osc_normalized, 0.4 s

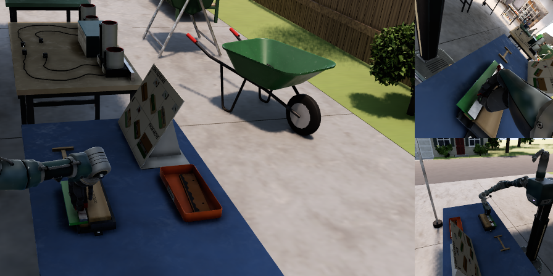R 441 -258 60, 0 -1 -100, -22 97 -1, 2, tips 16 39 123, 21 54 125, 4 59 125, -12 53 121, -27 54 109. Base. Camera 266 -1697 999, 34 84 -43, 94 -33 8

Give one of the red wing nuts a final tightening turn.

[-0.003, 0.018, 0.000, -0.008, 0.003, -0.472, 1.00, 0.000, 0.001, 0.006, 0.000, 0.000, 0.000, 0.001, -0.006, 0.000, 0.000, 0.000, 0.000, 0.000, -0.007, 0.000, 0.000, 0.000, 0.000]
